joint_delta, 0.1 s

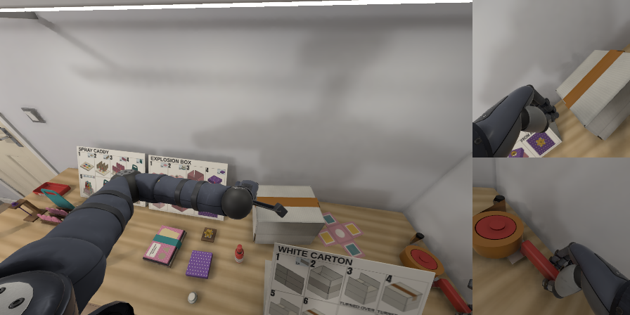R joints 48 75 -104 65 26 -18 122, 415 -683 839, 15 9 -98, 49 -87 0, 19, tips 15 29 125, 22 66 126, 3 61 125, -13 54 121, -28 61 109. L joints 66 33 -83 127 23 -96 86, 478 65 1082, 16 0 -99, -99 0 -16, 0, tips 14 -49 121, 22 -47 124, 5 -50 125, -13 -51 122, -28 -53 110. Torso joints 844. Base. Camera 133 22 1567, 75 21 -63, 27 -96 0

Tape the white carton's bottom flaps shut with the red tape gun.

R500502501503496502499485t499512497i500489497m500499500r500500499l500500500 L500501500501500500500500t506473484i497516491m500509495r500500500l500500500 B500500500
